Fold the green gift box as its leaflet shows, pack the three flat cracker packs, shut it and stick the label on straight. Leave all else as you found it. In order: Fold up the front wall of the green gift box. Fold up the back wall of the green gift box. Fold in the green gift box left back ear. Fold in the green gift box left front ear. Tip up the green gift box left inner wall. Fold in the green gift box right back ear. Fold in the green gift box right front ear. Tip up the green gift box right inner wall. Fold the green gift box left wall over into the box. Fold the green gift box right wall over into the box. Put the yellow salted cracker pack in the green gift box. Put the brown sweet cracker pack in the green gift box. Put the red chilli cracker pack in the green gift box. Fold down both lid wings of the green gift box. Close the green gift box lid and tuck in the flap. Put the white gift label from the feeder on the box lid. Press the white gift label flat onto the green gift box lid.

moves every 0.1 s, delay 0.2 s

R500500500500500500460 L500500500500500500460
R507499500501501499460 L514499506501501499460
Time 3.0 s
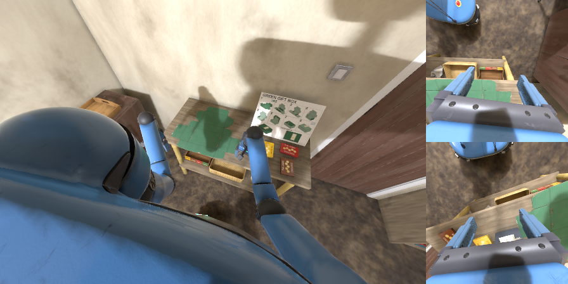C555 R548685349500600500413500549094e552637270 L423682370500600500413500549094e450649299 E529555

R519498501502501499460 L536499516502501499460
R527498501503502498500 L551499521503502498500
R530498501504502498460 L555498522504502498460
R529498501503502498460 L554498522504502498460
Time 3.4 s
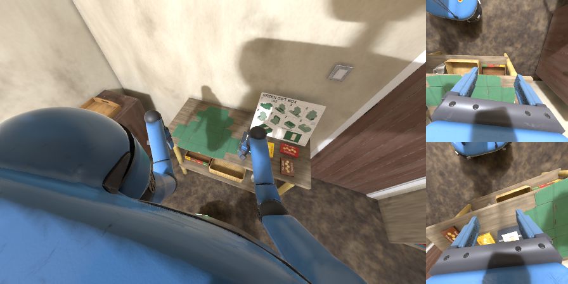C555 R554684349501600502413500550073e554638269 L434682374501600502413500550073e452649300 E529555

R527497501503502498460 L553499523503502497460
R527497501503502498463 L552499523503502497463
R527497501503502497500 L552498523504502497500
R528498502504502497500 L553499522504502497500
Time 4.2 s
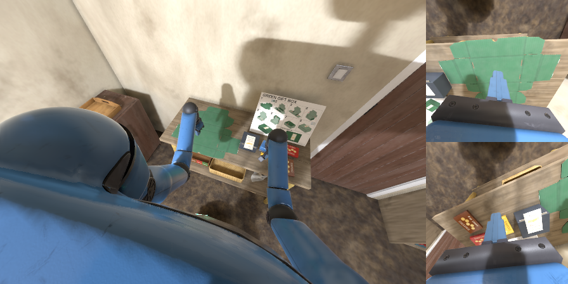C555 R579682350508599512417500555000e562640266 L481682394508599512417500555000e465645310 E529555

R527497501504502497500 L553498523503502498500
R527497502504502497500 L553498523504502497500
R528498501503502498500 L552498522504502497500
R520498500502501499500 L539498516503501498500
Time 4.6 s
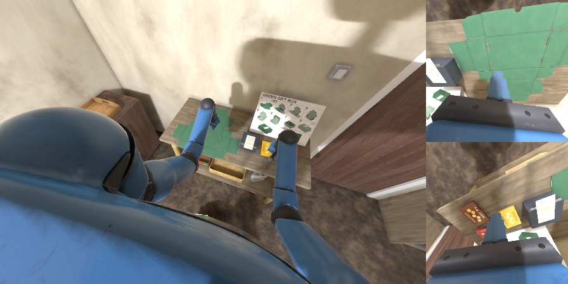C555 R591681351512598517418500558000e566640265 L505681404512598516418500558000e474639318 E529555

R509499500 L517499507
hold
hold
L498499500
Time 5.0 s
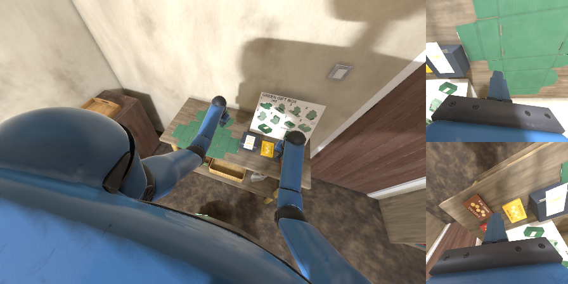C555 R598681351513597519419499559000e568640264 L518681410514597519419500559000e481633324 E529555

hold
hold
B503502503
B508506509
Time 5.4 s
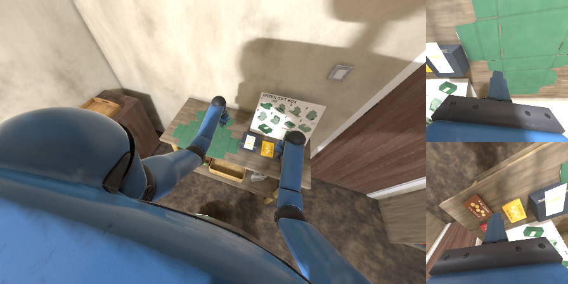C555 R598681351514597519419500559000e569640265 L518681410514597519419500559000e482633324 E529555

B513510515
B517514521
B522517525
B525519529
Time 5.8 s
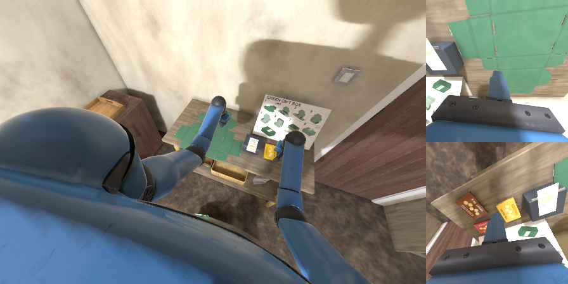C555 R598680352514597520419499559000e568640264 L518680410514597520419500559000e482633324 E529555

B527521532
B528523534
B529523535
B529523535
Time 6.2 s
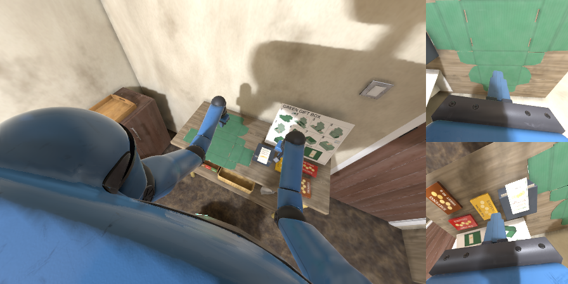C555 R598681351514597519419500559000e569640261 L518681410514597519419500559000e483633322 E529555

B528522533
B526521531
B523519528
B520516524
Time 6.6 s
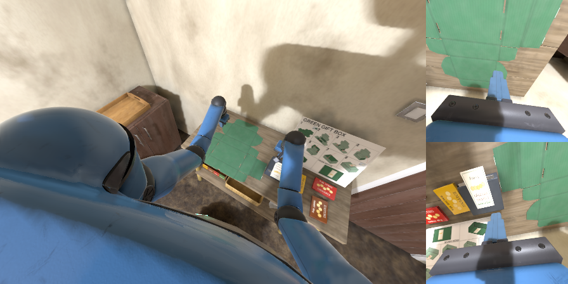C555 R598681351514597519419500559000e569640261 L518681410514597519419500559000e483633322 E529555

B516512519
B511508513
B506504507
hold
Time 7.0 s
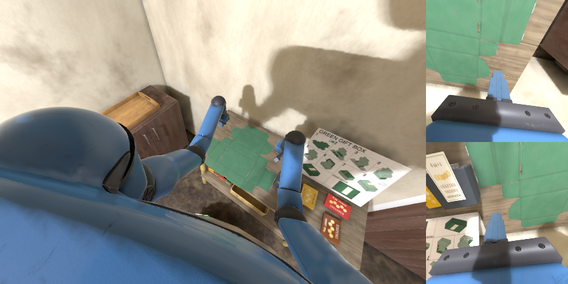C555 R598681351514597519419500559000e569640263 L518681409514597519419500559000e482633323 E529555

hold
hold
hold
hold
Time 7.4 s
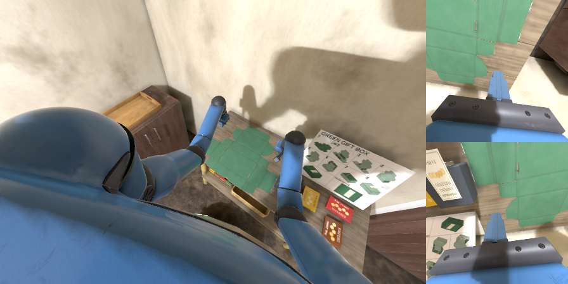C555 R598681351514597519419500559000e568640265 L518680410514597519419500559000e481633324 E529555

hold
hold
hold
hold
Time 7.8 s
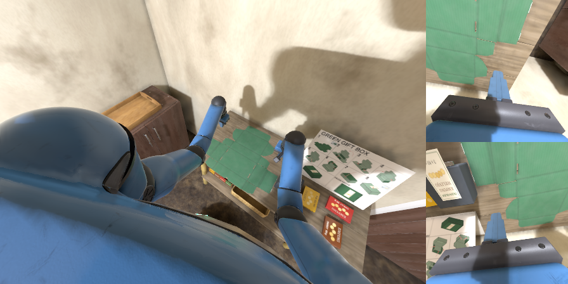C555 R598681351514597519419500559000e569640264 L518681410514597519419500559000e482633324 E529555

R500501499 L500501499
R500508500e500508500 L500508500e500508500
R500516500e500517500 L500516500e500517500
R500521500e500521500 L500521500e500521500
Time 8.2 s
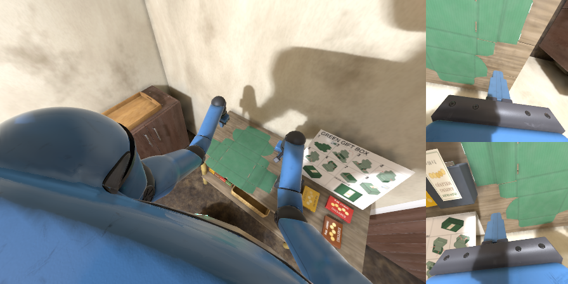C555 R598681351514597520419500559000e568639265 L518681410514597520419500559000e481633324 E529555

R500519500e500520500 L500519501e500520500
R500514500e500516500 L500514500e500516500
R500506500e500508501 Le500508500
hold
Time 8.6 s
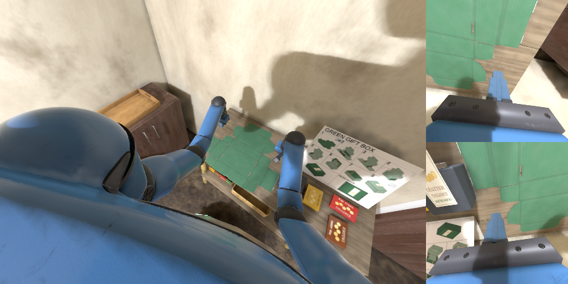C555 R598681351514597519419500559000e568639264 L518681410514597519419500559000e481632324 E529555

hold
hold
L500501500
E498501
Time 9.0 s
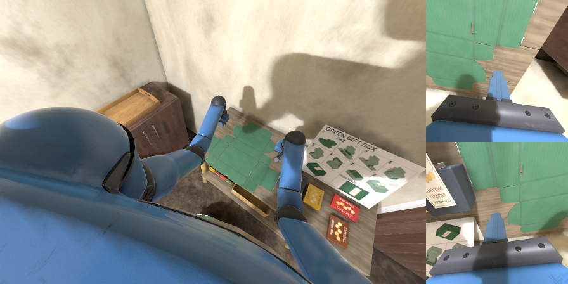C555 R598680351514597519419500559000e569640265 L518680410514597519419500559000e482633324 E529555

E482505
E453512
E419521
E391529
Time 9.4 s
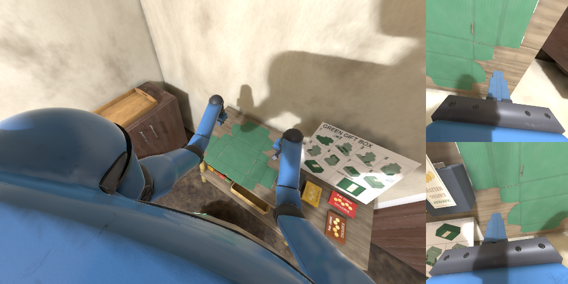C556 R593680355513597520417500556000e567639267 L511680410513597520417500555000e478633323 E527556

E378532
E383531
E404526
E438517
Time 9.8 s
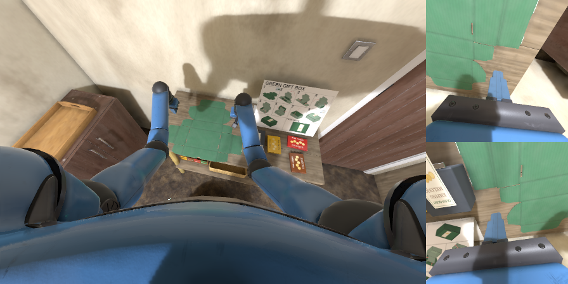C563 R529678385503597524401500513000e545637295 L431678398503597524401500512000e440631305 E500563

hold
hold
hold
hold
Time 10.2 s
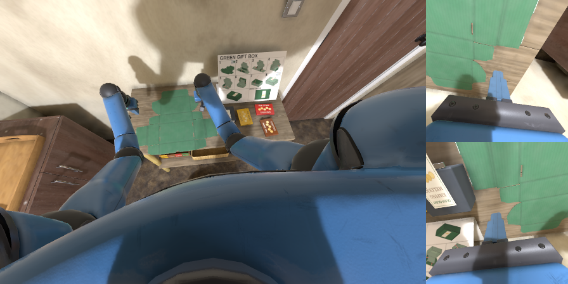C567 R488677388496597523401500485000e527636306 L389677374496597524401500485000e423630287 E484567

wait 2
R519499512501496500500 L524500498500496500500
R538499526503491501500 L547500497500491500500
R546500530504490502500 L557499497500490500500
R546500530503490501500 L557499498500490500500
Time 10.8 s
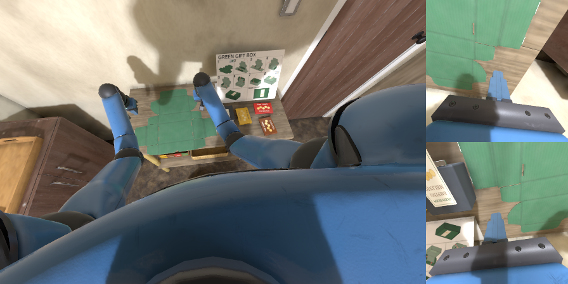C567 R490677390496597524402500482000e528636307 L393677373496597524402500482000e426631286 E484567

R545499530503490501500 L556500497500490500500
R543499530504490501500 L554500497500490500500
R543499530504490501500 L553500497500490500500
R540499528503491501500 L550500498500491500500
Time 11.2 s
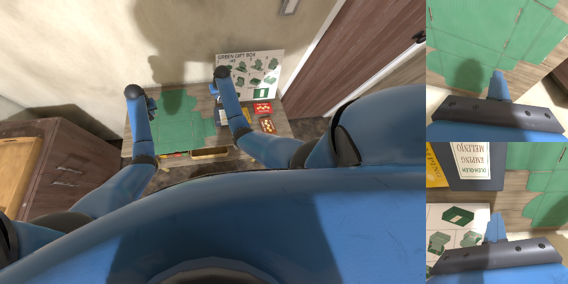C567 R509677404489596527406499467000e536635312 L417677372492597523406500467000e436637281 E484567

R525499517502495500500 L531500498
R509499505 L510500499500498499500
L500500499
hold
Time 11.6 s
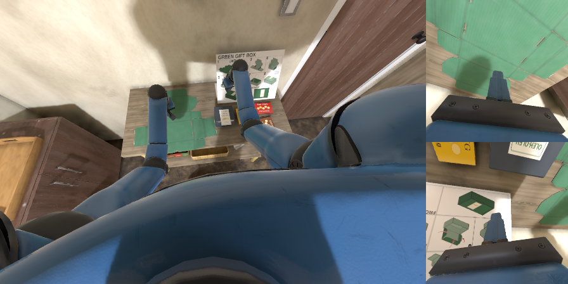C567 R526677415484594530410499455000e543631318 L437677370488597522410499455000e445638280 E484567

hold
hold
B500502499
B500508496
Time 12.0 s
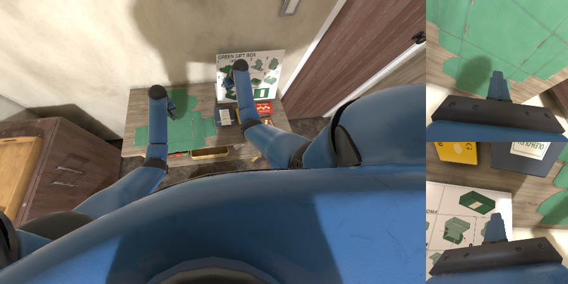C567 R526677415485594530410500455000e544631319 L437677370489597522411500455000e446638280 E484567

B500518492
B501528488
B501536485
B501543481
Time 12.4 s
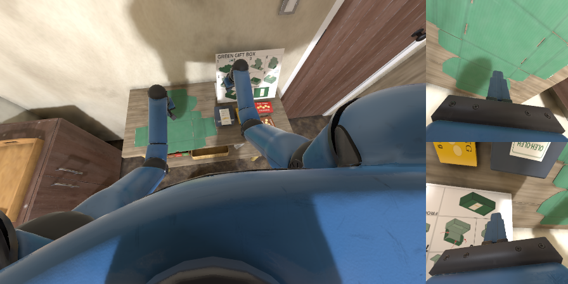C567 R525677415485594530410499456000e542631318 L436677370489597522411500455000e443638279 E484567

L498500500 B501549478
B502555475
B502559473
B502562472
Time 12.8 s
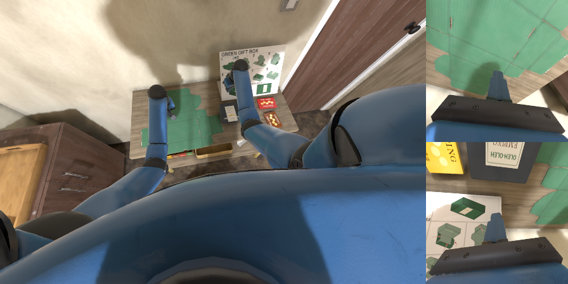C567 R526677415485594530410500456000e544631318 L437677370489597522411500455000e445638280 E484567

B502564471
B502564471
B502562472
B502560473
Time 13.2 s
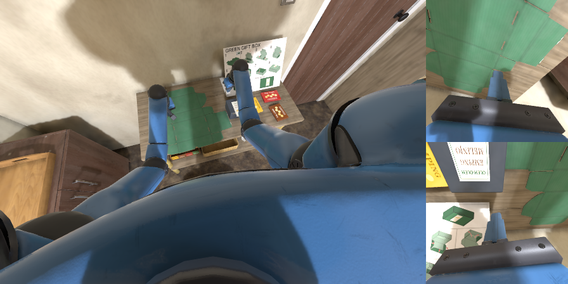C567 R526677415485594530410500456000e544631318 L437677370489597522411500455000e445638280 E484567

B502556474
B501551477
B501544480
B501537483
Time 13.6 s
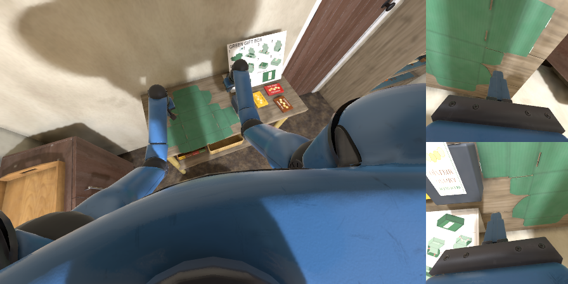C567 R526677415485594530410500456000e544631319 L437677371489597522411500455000e446638280 E484567

B500529487
B500521491
B500511495
hold
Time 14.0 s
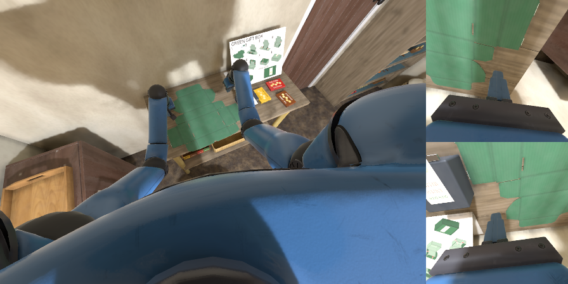C567 R526677415485594530410500456000e545631319 L437677371490597522411501455000e446638280 E484567

hold
hold
hold
hold
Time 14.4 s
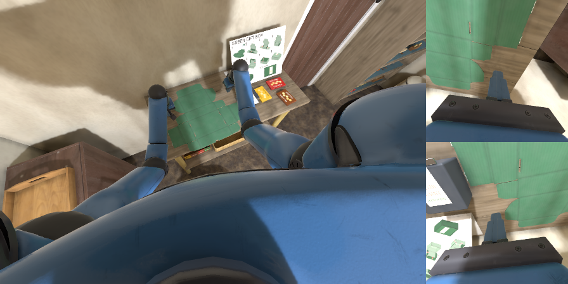C567 R526677415485594530410500456000e544631318 L437677370489597522411500455000e445638280 E484567

hold
hold
hold
hold
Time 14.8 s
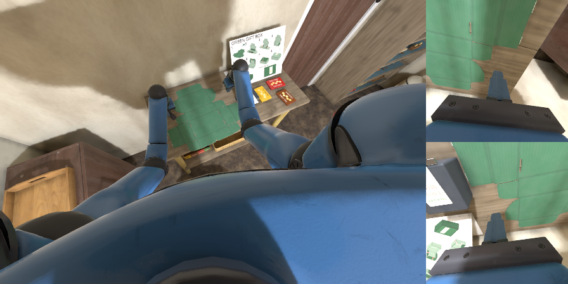C567 R526677415485594530410500456000e544631318 L437677370489597522411500455000e446638280 E484567

R502525500 L502525501
R504551500500501500500 L503551503500501500500
R504560500 L503559503
R504555501 L503555503500501500500
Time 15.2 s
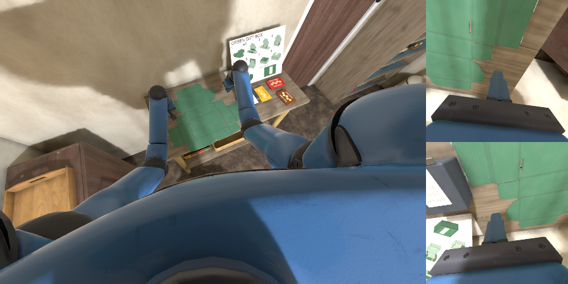C567 R526681415485594530410500456000e544632318 L437682371489597522411500455000e445638279 E484567

R503543500 L503543501
R502528498 L502528499
R500513491501501500500 L502514494
R497503483500501500500 L501504487501501500500
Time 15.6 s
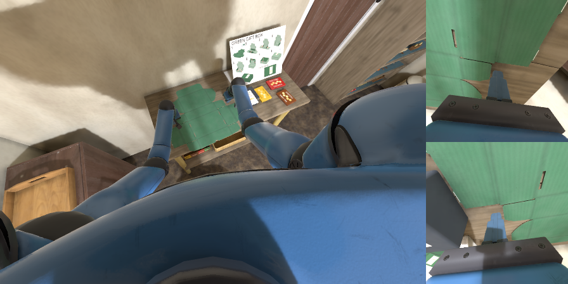C567 R528705415485594530410500456000e544630320 L439705372489597521410500456000e446638280 E484567

R493502473498501499500 L497501477
R490503465497501499500 L491501470499501500500
R488503461496501499500 L488501467
R487502459496501499500 L488502466500502500500
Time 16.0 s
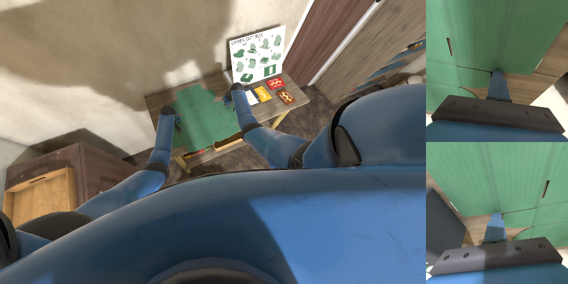C567 R527708409486594530410500457000e544635314 L438708367489597522410500457000e446641274 E484567

R487502459496501499500 L487501465
R487502460496501499500 L487502466
R488502464496501499500 L489501470499501500500
R490502469496501500500 L491501474
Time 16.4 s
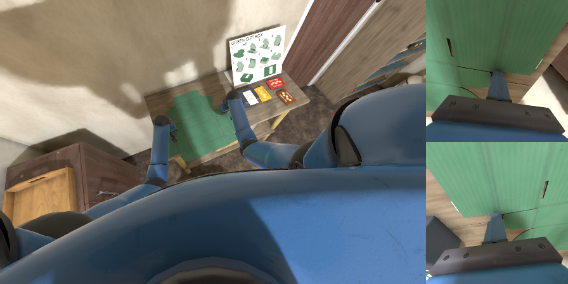C567 R522708393489596527409501459000e543643299 L433708353490597523409500459000e444647260 E484567

R493502479497501500500 L494501483500501499500
R495500487 L497500491
R496492492498500502500 L499492497
R496483492499499504500 L504483502500500500540
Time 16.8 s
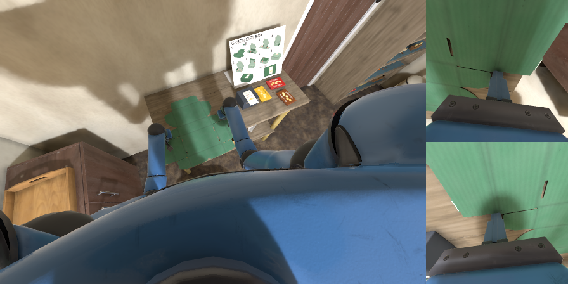C567 R519708381491597524408501461000e543647290 L429708342491597523408500460000e444649250 E484567

R494485476500497508500 L521483506500500500540
R491492456501495513500 L540488509500500499540
R485498442501494518500 L556492512501501498540
R490497443503494519500 L554495510501500499540
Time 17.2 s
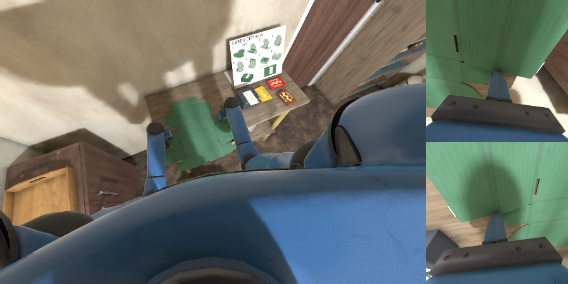C567 R519703376487596525409498459000e546648283 L430704341488597521408498460000e445649249 E484567

R491498441503494519500 L553496509500500499540
R490498441503494518500 L553496509500500499540
R490498442503494516500 L552497510500500499531
R491499442502495514500 L548499509
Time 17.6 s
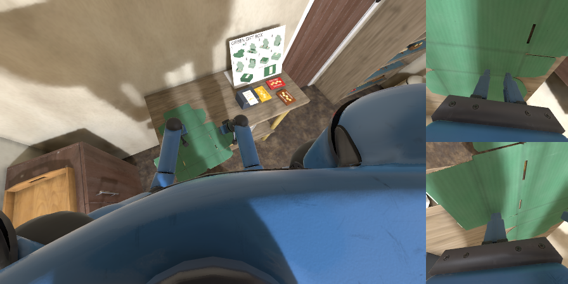C567 R513702351460588525416476451000e551651257 L454701346490597522408499461039e449648254 E484567

R492501442502496511500 L534507506
R493503442501497507500 L518515503
R492505443 L507512501
R492506447500500501500
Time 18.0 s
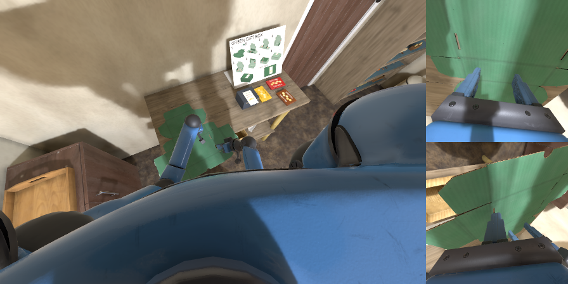C567 R509702325441577525427462443000e554645232 L474702350490597522408500460070e455646261 E484567

R496504467
hold
hold
hold
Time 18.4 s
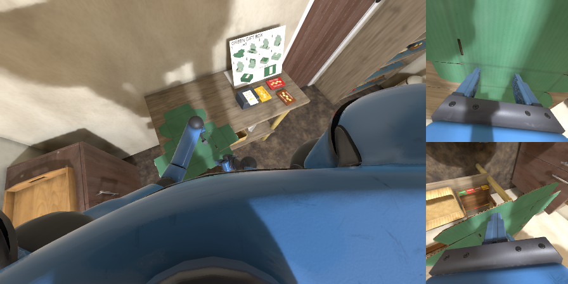C567 R507704304439575525428461443000e563637216 L476705350491597522408500461070e456646262 E484567

hold
R500500499
R500500498 L500499499
R499500498 L500499499
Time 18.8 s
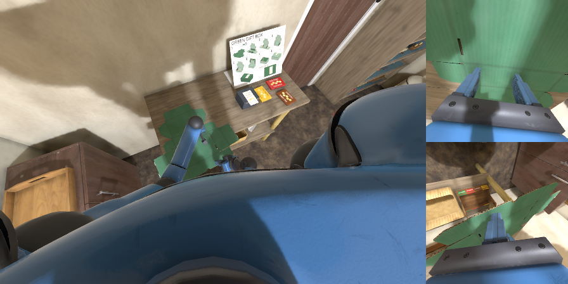C567 R507704304439575524428460443000e563637215 L476705350491597522408500461070e456646261 E484567

hold
hold
hold
R510500509499501494500 L489499475499499500460
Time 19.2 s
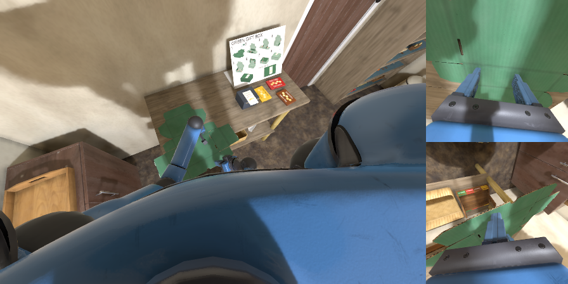C567 R506704303439575524428460443000e564637216 L476705350491597522408500461070e456646261 E484567

R520500518497502488500 L479499450498498499460
R523499520496502486500 L476499441498498499460
R523499520496502485500 L476498442498498499500
R523499521496502485500 L475499442498497499500
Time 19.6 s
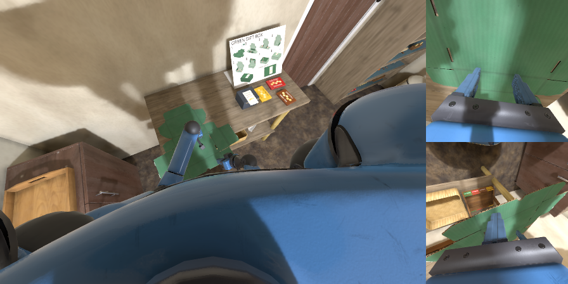C567 R511704307446581523424465445000e561638217 L471704339491597520409500459070e452649250 E484567

R524499522496502485500 L476499442497497499460
R525499521496502485500 L477499442497498499460
R524499521496502485500 L476499443497498499470
R523499521496502485500 L476499443497498500500
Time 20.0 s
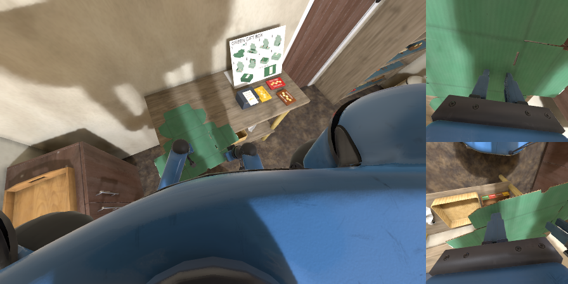C567 R521704316465592519417479448000e557643227 L461704314492598517410501456030e445651226 E484567

R522499519496502486500 L477500445498498500500
R518504516497501489500 L482506457498498499500
R512511512498501492500 L488512471
R505519508 L494519487
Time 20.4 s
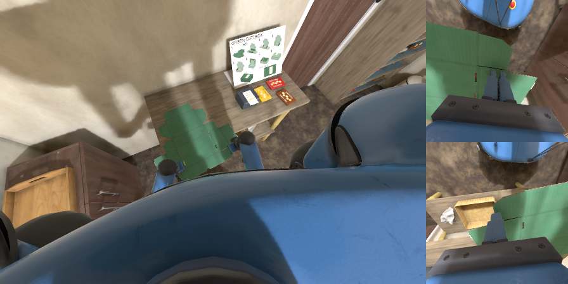C567 R531704325486598514413494452000e555648238 L450703289493599514411500454000e441645202 E484567

R499522505 L498522500
R496514505500501499500 L499514510
R495504507 L499504514500501500500
R496500508500501500500 L499500516500502500500
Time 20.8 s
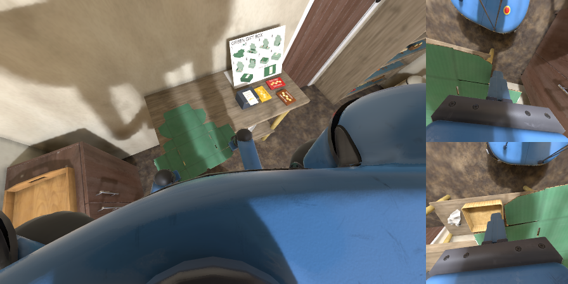C567 R534711329493599512412499453000e554649243 L447711282494599512412500453000e442643195 E484567

R499499509500502500500 L498499517500502500500
R501499509500503500500 L498499518500502500500
R502500509500503500500 L498500518500503500500
R502500510500503500500 L498500518500503500500
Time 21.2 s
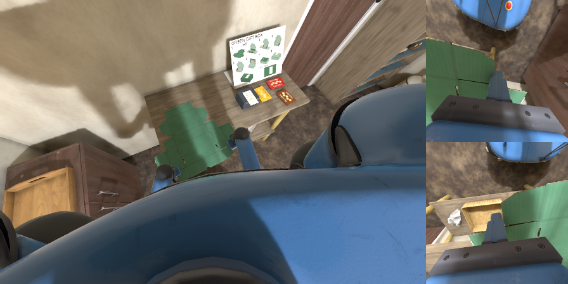C567 R533712332494599512411500455000e554650247 L446712288494599513411500455000e444645202 E484567

R502500509500503500500 L498499517500502500500
R502500507500502500500 L499499514500502500500
R502499505500501500500 L499500511500502500500
R501499504500501500500 L499500508
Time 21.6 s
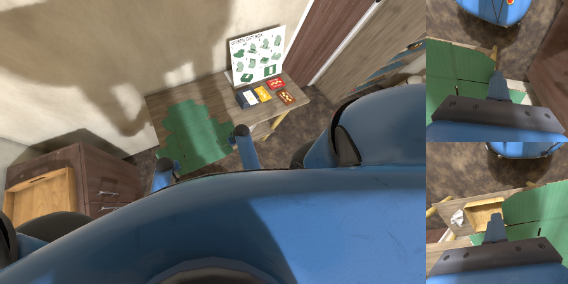C567 R533712336494599512409500459000e553650251 L445712296494599513409500458000e445648209 E484567

R500500503 L500500505500501500500
R500500501500501500500
L500499501
hold
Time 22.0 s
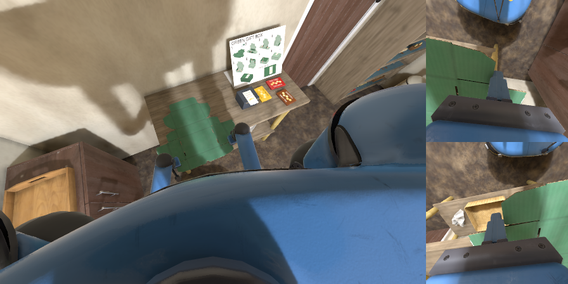C567 R534712338495599512408500460000e552650253 L445712300495599512408500460000e446649213 E484567

hold
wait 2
R500500501
R500499501
hold
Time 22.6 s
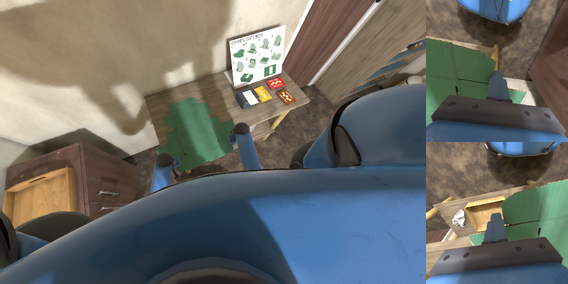C567 R534712338495599512408500461000e552650253 L445712300495599513408500461000e446649213 E484567

hold
hold
R502497497 L499497497
R503493495501500501500 L498493495
